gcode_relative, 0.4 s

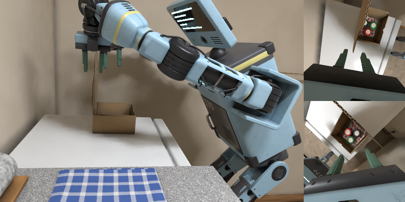R 574 -156 1110, -8 29 -95, 80 -55 -24, 66. L 639 105 1120, 1 -26 -96, -100 0 -1, 40. Base. Camera 576 923 1225, -18 -95 -25, -98 16 9

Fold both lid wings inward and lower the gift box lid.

T1 G91 G1 X21.7 Y-25.7 Z27.9 A-0.7 B-6.0 C14.3 S40.4
